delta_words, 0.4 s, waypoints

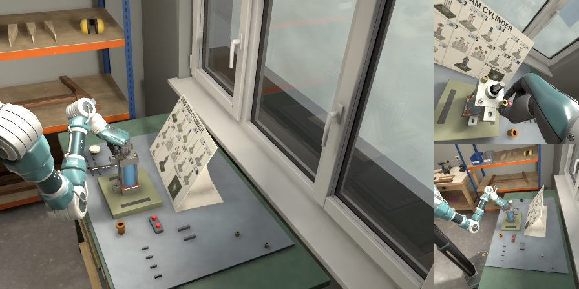R -289 914 1265, 4 100 3, 99 -5 9, 5, tips 15 33 125, 15 62 126, 7 45 70, -10 42 62, -22 41 55. Base. Camera 1920, 3 56 83, 100 -6 0

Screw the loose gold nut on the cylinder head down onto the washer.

R down 1 close 5t487504500i513496500m500500499r500500500l500500500 B500500500
